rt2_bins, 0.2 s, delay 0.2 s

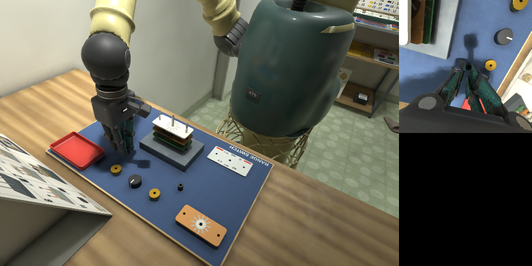R 712 -72 854, -1 0 -100, 98 20 -1, 12. Camera 927 346 1291, -59 -47 -65, -68 73 10

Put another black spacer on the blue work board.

0 128 128 126 128 128 128 255
